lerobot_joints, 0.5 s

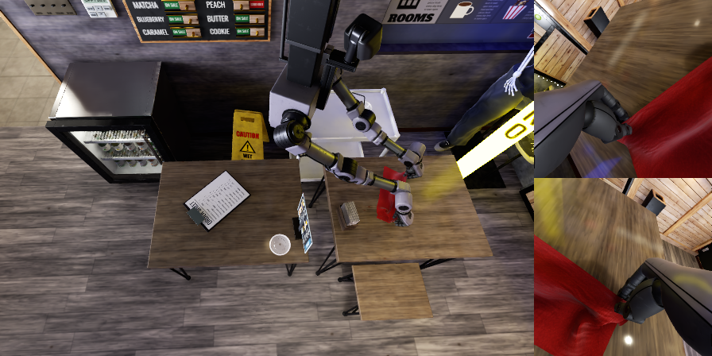R joints 49 -12 30 -11 -56 10, 676 -139 781, -23 0 -97, 97 4 -23, 0, tips 14 37 124, 21 50 126, 5 52 126, -11 47 122, -28 48 110. L joints 50 -12 29 -12 -56 11, 676 136 780, -23 0 -97, -97 3 23, 0, tips 14 -37 125, 21 -51 126, 5 -52 126, -11 -47 122, -28 -48 109. Torso joints 450. Base. Camera 215 -866 2200, -17 41 -90, 91 41 2
{"right_j1.pos": 49.3, "right_j2.pos": -11.7, "right_j3.pos": 29.7, "right_j4.pos": -11.4, "right_j5.pos": -56.3, "right_j6.pos": 9.7, "right_grip.pos": 0, "right_thumb_x.pos": 14.4, "right_thumb_y.pos": 36.6, "right_thumb_z.pos": 123.9, "right_index_x.pos": 20.7, "right_index_y.pos": 50.3, "right_index_z.pos": 125.6, "right_middle_x.pos": 5.0, "right_middle_y.pos": 51.5, "right_middle_z.pos": 125.7, "right_ring_x.pos": -10.8, "right_ring_y.pos": 47.2, "right_ring_z.pos": 122.0, "right_little_x.pos": -28.3, "right_little_y.pos": 48.4, "right_little_z.pos": 109.5, "left_j1.pos": 49.7, "left_j2.pos": -11.9, "left_j3.pos": 28.6, "left_j4.pos": -11.7, "left_j5.pos": -55.8, "left_j6.pos": 10.5, "left_grip.pos": 0, "left_thumb_x.pos": 14.5, "left_thumb_y.pos": -36.6, "left_thumb_z.pos": 124.9, "left_index_x.pos": 20.7, "left_index_y.pos": -50.9, "left_index_z.pos": 125.7, "left_middle_x.pos": 5.0, "left_middle_y.pos": -51.7, "left_middle_z.pos": 125.8, "left_ring_x.pos": -10.7, "left_ring_y.pos": -46.9, "left_ring_z.pos": 121.9, "left_little_x.pos": -28.2, "left_little_y.pos": -47.9, "left_little_z.pos": 109.5, "t1.pos": 450.3, "forward.pos": 0.0, "left.pos": 0.0, "turn_left.pos": 0.0}

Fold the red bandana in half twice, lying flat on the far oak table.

{"right_j1.pos": 48.7, "right_j2.pos": -11.7, "right_j3.pos": 30.8, "right_j4.pos": -11.4, "right_j5.pos": -56.7, "right_j6.pos": 9.5, "right_grip.pos": 0, "right_thumb_x.pos": 18.4, "right_thumb_y.pos": 64.2, "right_thumb_z.pos": 111.9, "right_index_x.pos": 19.6, "right_index_y.pos": 32.7, "right_index_z.pos": 117.4, "right_middle_x.pos": 5.0, "right_middle_y.pos": 42.6, "right_middle_z.pos": 120.9, "right_ring_x.pos": -10.3, "right_ring_y.pos": 47.7, "right_ring_z.pos": 121.9, "right_little_x.pos": -28.5, "right_little_y.pos": 48.6, "right_little_z.pos": 109.5, "left_j1.pos": 49.1, "left_j2.pos": -12.0, "left_j3.pos": 29.7, "left_j4.pos": -11.8, "left_j5.pos": -56.4, "left_j6.pos": 10.4, "left_grip.pos": 0, "left_thumb_x.pos": 18.5, "left_thumb_y.pos": -67.6, "left_thumb_z.pos": 111.1, "left_index_x.pos": 19.6, "left_index_y.pos": -33.7, "left_index_z.pos": 118.4, "left_middle_x.pos": 5.0, "left_middle_y.pos": -43.9, "left_middle_z.pos": 121.6, "left_ring_x.pos": -11.2, "left_ring_y.pos": -47.4, "left_ring_z.pos": 121.7, "left_little_x.pos": -28.7, "left_little_y.pos": -47.8, "left_little_z.pos": 109.5, "t1.pos": 450.3, "forward.pos": 53.8, "left.pos": 0.0, "turn_left.pos": 0.0}
